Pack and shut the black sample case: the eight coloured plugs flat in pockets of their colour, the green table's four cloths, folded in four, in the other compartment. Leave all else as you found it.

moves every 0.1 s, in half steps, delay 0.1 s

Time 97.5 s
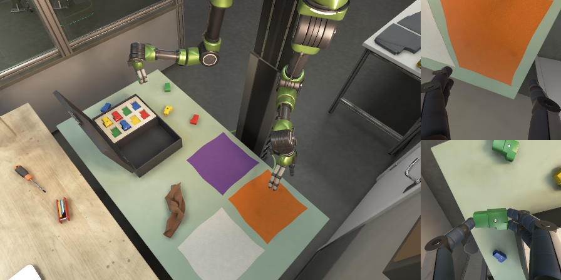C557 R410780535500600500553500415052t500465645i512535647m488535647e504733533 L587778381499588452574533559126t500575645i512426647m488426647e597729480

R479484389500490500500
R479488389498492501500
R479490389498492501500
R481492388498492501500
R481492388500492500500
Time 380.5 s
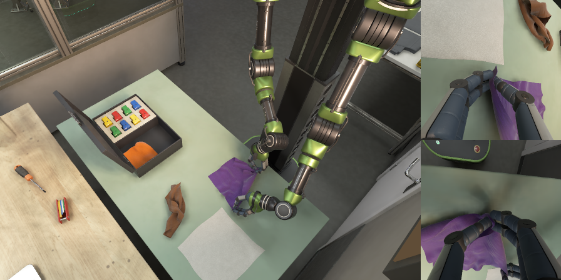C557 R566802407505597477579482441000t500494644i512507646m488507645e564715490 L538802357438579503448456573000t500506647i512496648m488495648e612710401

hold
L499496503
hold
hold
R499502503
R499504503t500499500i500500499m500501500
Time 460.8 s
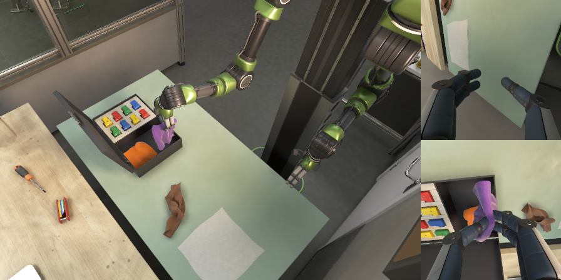C557 R455753435494600494568500426000t500492644i512508646m488508646e538716477 L598778379450574456556567550035t500527646i512475647m488474647e675702454

R412496583522502501500
R415498584518500503500
R420498584512500504500
R424498583509500506500
R431498579507500508500
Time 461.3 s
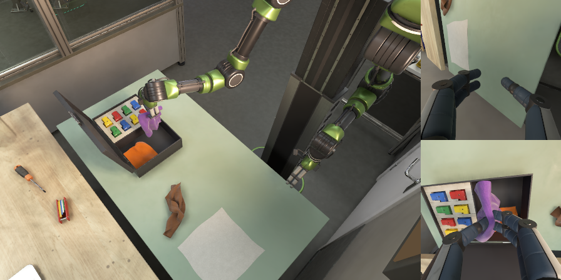C557 R437753453494599508567510427000t500492644i512508646m488508646e528713476 L598778379450574456556567550035t500527646i512475647m488474647e675702454

R438496572506500506500
R446498565506500506500
R453498557
R468498540 L503500501
R485498521502500503500
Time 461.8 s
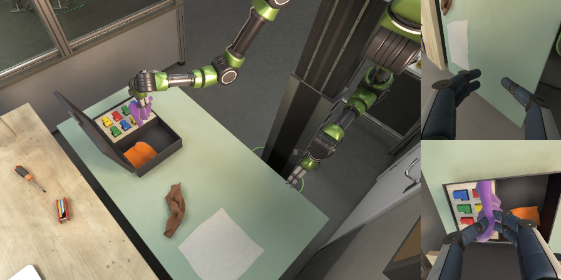C557 R425752466490599511567515427000t500492644i512508646m488508646e522711479 L598778379450574456556567550035t500527646i512475647m488474647e675702454

hold
hold
hold
hold
hold
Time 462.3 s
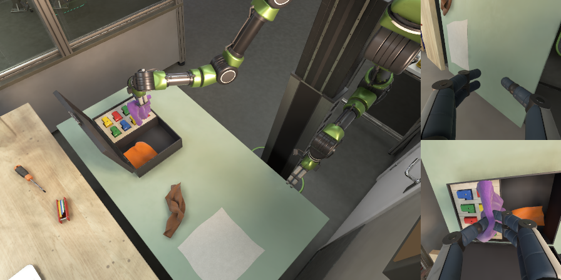C557 R423752468489599512567516427000t500492644i512508646m488508646e521710480 L598778379450574456556567550035t500527646i512475647m488474647e675702454

R503498501
hold
hold
hold
hold
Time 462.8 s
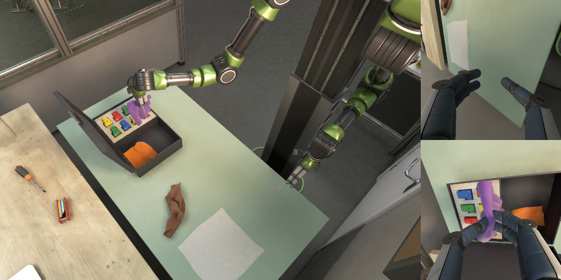C557 R423752468489599512567516427000t500492644i512508646m488508646e521710480 L598778379450574456556567550035t500527646i512475647m488474647e675702454

R491498512
R479498527503500501500
R469500537504500502500
R467504539
R471508536503500505500
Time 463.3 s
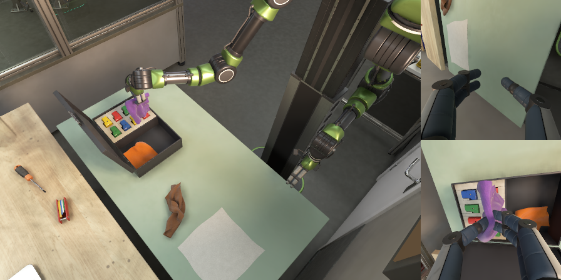C557 R420753472489598513567517427000t500492644i512508646m488508646e519710480 L598778379450574456556567550035t500527646i512475647m488474647e675702454

R473514533503500505500
R483524522506500506500
R494532509507500508500
R507540496511500510500
R515540486511500510500
